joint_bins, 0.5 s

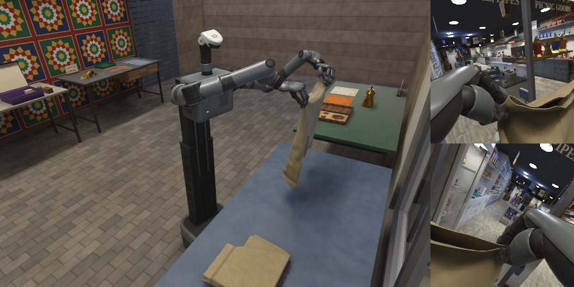R joints 101 47 -68 92 -118 56 -117, 609 113 588, 34 30 -89, 86 28 42, 0, tips 15 41 124, 24 53 125, 6 52 127, -13 48 120. L joints -3 66 43 108 102 -67 12, 520 451 586, 35 -57 -74, -90 -1 -43, 0, tips 15 -40 124, 24 -53 126, 6 -53 126, -13 -48 121. Torso joints 828. Base. Camera 1268 -963 1071, -67 55 -49, 65 76 -5

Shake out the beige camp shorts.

128 127 128 126 128 127 127 0 128 128 128 128 128 128 128 128 128 128 128 128 129 129 126 127 128 129 128 0 128 128 128 128 128 128 128 128 128 128 128 128 128 128 128 128
